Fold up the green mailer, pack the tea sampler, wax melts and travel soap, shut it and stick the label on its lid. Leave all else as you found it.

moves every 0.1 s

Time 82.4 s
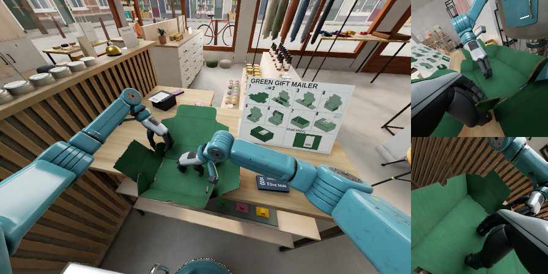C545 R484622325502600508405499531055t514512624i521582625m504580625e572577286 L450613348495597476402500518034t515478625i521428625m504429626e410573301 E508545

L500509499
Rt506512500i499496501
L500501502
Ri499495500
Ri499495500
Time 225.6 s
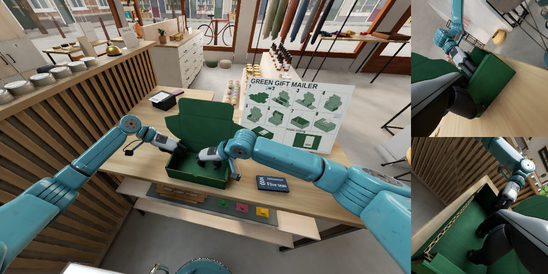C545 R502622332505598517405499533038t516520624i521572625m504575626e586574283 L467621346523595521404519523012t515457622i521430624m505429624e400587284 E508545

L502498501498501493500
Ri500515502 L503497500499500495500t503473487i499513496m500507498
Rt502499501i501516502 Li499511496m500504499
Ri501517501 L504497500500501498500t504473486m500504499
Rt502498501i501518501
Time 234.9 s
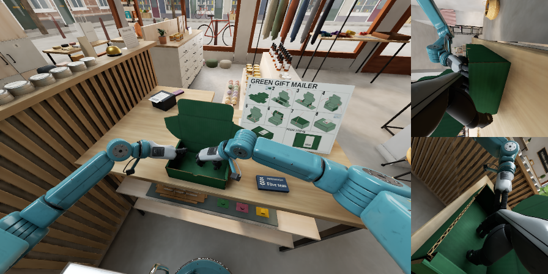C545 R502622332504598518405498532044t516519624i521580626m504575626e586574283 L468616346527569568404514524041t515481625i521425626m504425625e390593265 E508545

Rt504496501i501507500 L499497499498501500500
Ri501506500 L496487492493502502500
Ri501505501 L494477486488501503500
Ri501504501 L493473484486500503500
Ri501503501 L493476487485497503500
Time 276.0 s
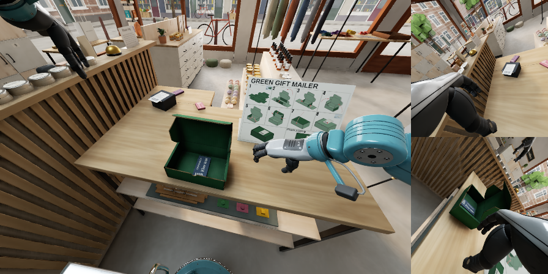C545 R550588313509597521416496554067t515505624i521588625m504587625e624557251 L413532352510599507551501414071t515496624i521410625m504410625e380529286 E508545

R521478514497518503500 L484491497501489499500e497493496
R521477514498519503500e501494500 L485492497501489498500e497493495
R522478514498519503500e502491500 L485492497501489498500e497492494
R522478514498518503500 L484491497500489498500e499492496
R522477514498518503500 L484491497500489498500e499492496
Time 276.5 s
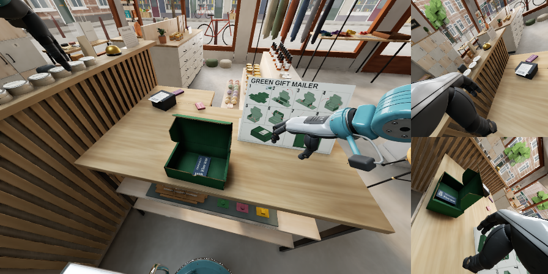C545 R562576320509599513438495579067t515505624i521588625m504587625e625552250 L404527351512599511568500426071t515496624i521410625m504410625e379525283 E508545

R521478514498518503500 L486492497501490499500e498491494
R522478515498518503500 L491495498501494499500
R522478514498518502500
R522477514498519502500
R521477514498519503500
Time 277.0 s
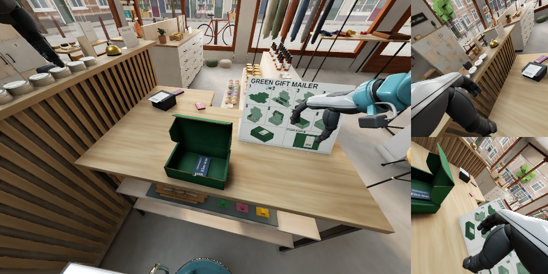C545 R572566326507599507465496594067t515505624i521588625m504587625e625547253 L401526350512598512573499431071t515496624i521410625m504410625e378523282 E508545

R522478514498518503500
R522478514498518503500
R522478514498518503500
R522477514498518502500
R522477514498518502500
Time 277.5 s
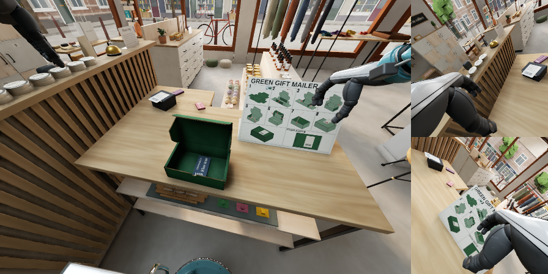C545 R585553334502600501501499600067t515505624i521588625m504587625e622542258 L401526350512598512573500431071t515496624i521410625m504410625e378523282 E508545

R520479513499517502500
R513487508499511502500
hold
hold
hold
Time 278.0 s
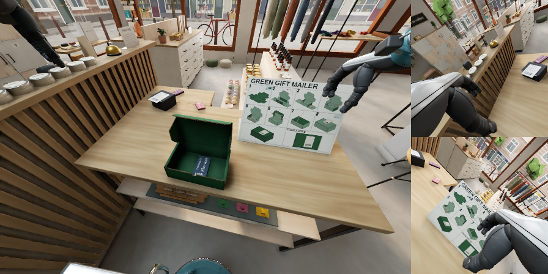C545 R589548336500600499514501599067t515505624i521588625m504587625e620539262 L401526350512598512573500431071t515496624i521410625m504410625e378523282 E508545

B500501498
B500506491
B500512480
B501518469
B501524460
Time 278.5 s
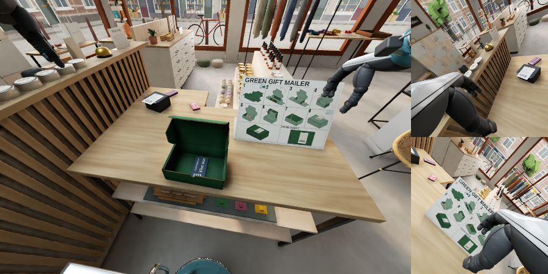C545 R589549336500600500514500599067t515505624i521588625m504587625e621539263 L401526350512598512573500431071t515496624i521410625m504410625e378523280 E508545

B501530451
L499500500 B502535443
B502539436
B503542431
B503544426
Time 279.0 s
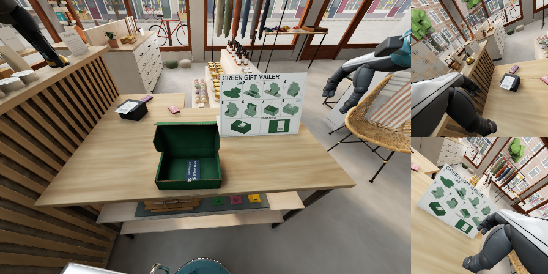C545 R589549336500600500514500599067t515505624i521588625m504587625e621539265 L401526350512598512573500431071t515496624i521410625m504410625e378523278 E508545

B503546423
B504547421
B504547421
B504547422
B503546424
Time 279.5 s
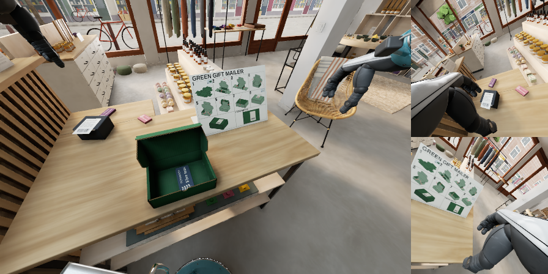C545 R589549336500600500514500599067t515505624i521588625m504587625e622539265 L401526350512598512573499431071t515496624i521410625m504410625e379523278 E508545

B503543428
B503539434
B502536440
B501532447
B501526456
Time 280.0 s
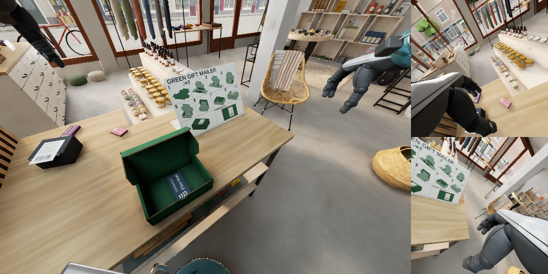C545 R589549336500600500514500599067t515505624i521588625m504587625e621539261 L401526350512598512573499431071t515496624i521410625m504410625e378523282 E508545

B501520466
B501515475
B500509485
hold
hold
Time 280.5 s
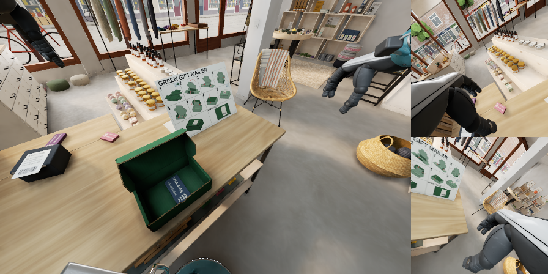C545 R589548336500600500514500599067t515505624i521588625m504587625e621539262 L401526350512598512573499431071t515496624i521410625m504410625e378523282 E508545

hold
hold
hold
hold
hold
E504500
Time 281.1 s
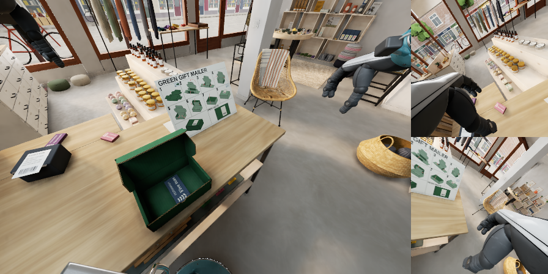C545 R589549336500600500514500599067t515505624i521588625m504587625e620539262 L401526350512598512573500431071t515496624i521410625m504410625e378523282 E508545

E524496
E555490
E587484
E608480
E610479
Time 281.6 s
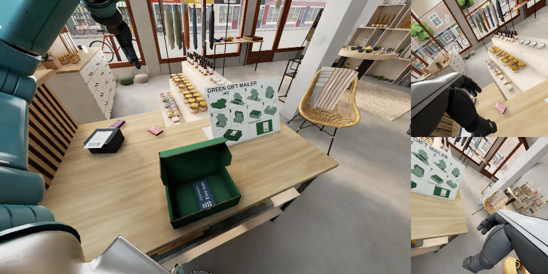C541 R621550295500600500549500587067t515505624i521588625m504587625e623541214 L452527376516598507542500409071t515496624i521410625m504410625e405524321 E529541

E593483
E560489
hold
hold
hold
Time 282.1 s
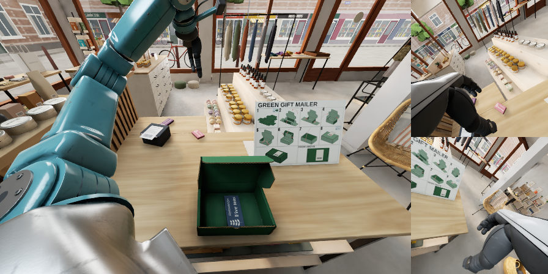C538 R634551259500600500571500571067t515505624i521588625m504587625e614542180 L492528383517598503517500401071t515496624i521410625m504410625e432525342 E545538

hold
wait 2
L486506513501494499500
L472512525502488498500
L464515532502485497500
L464515532502485497500
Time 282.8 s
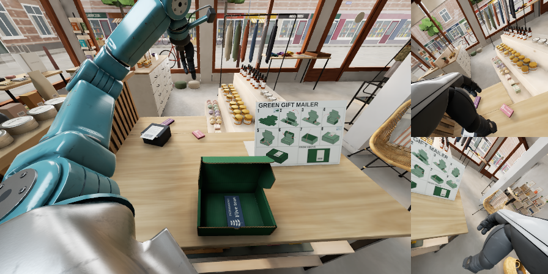C538 R634551259500600500571500571067t515505624i521588625m504587625e614542180 L483532391519598507530501405071t515496624i521410625m504410625e428529341 E545538

L466515531502485497500
L466515530503485497500
L466515531503485497500
L466515531503485497500
L466514531502485497500
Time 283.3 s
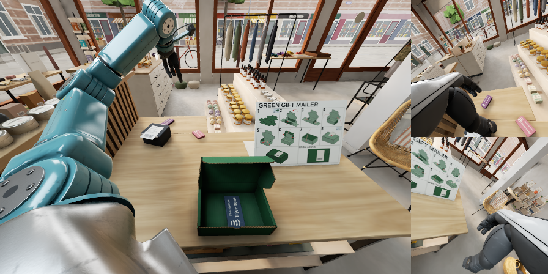C538 R634551259500600500571500571067t515505624i521588625m504587625e614542180 L467539407522596515552502415071t515496624i521410625m504410625e422533339 E545538

L466515531502485497500
L466515531503485497500e497502500
L466515530503485498500
L466514530503485498500
L467515531503486497500
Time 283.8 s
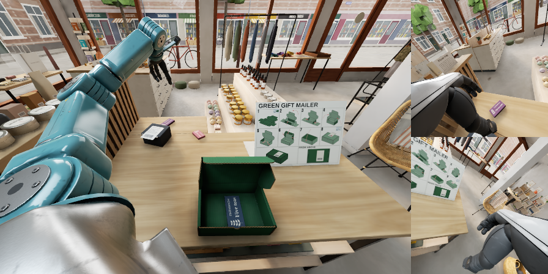C538 R634551259500600500571500571067t515505624i521588625m504587625e614542180 L448548425521594525575501434071t515496624i521410625m504410625e422535340 E545538

L468514532503486497500
L469513529503486498500
L481509518502491499500
hold
hold
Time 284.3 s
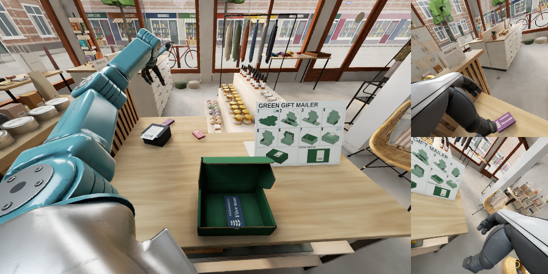C538 R634551259500600500571500571067t515505624i521588625m504587625e614542180 L435554437519593532586500449071t515496624i521410625m504410625e428535342 E545538

L501499500
hold
R500502500e501504502 L501501500e500500500
R500507501e502512505 L501506501e501507502
R501514501e503521507 L501513501e503518503
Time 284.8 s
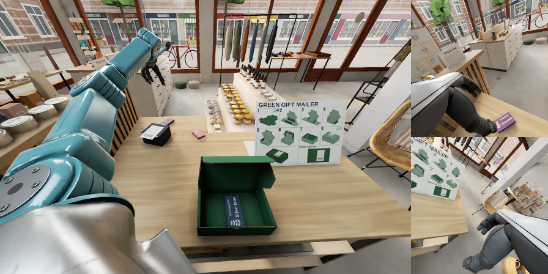C538 R634551259500600500571500571067t515505624i521588625m504587625e614543181 L435553437519593532586500449071t515496624i521410625m504410625e428534342 E545538

R501520501e504526506 L501520501e502526504
R501525501e505530505 L501525501499500500500e501530504
R501528501499500500500e505532506 L500528500e500533504
R501525501e505529506 L500525500e499530503
R500521500e505527505 L500522500e499527503
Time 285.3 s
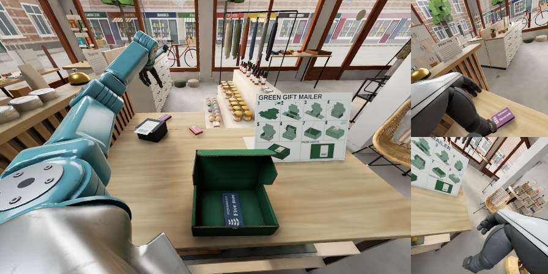C538 R631554256499600499571501571067t515505624i521588625m504587625e613549180 L433555434519593531586500449071t515496624i521410625m504410625e425541341 E545538

R499520500e505526504 L500521500e500526503
R500520500500500501500e505525504 L500520500e500525503
R500519500e505523504 L500519500e500524503
R500520500e505524504 L500519500e500524503
R500519500e505523504 L500519500e500524503
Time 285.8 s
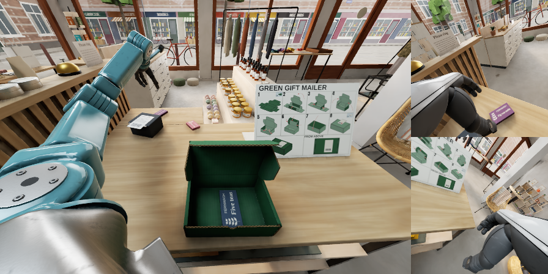C538 R627553252499600499571501571067t515505624i521588625m504587625e612550178 L429555430519593531586500449071t515496624i521410625m504410625e421542339 E545538

R500519500e505523504 L500520500e499523503
R500519500e505523504 L500520500e499523502
R500519500e505523504 L500519500e499522502
R500517500e506522504 L500517500e500522503
R499519499e506525505 L499519500e499524502
